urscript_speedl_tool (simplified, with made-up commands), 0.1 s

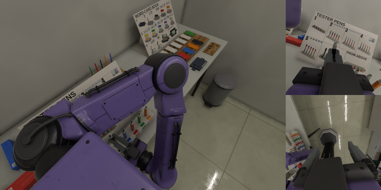R 346 257 83, 0 100 0, 81 0 -59, 94. L -110 520 171, -84 -1 54, 53 -15 83, 11. Base. Head 36 54. Camera 673, 0 81 59, 100 0 0

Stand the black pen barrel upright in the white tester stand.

right: speedl(in_tool([0.000, 0.000, 0.000, 0.00, 0.00, 0.00]), a=5)
right: rq_move(0)
left: speedl(in_tool([-0.070, 0.004, -0.006, -0.31, 0.01, 0.36]), a=5)
left: rq_move(255)
set_base([0.000, 0.000, 0.00])
set_head([0.00, 0.00])
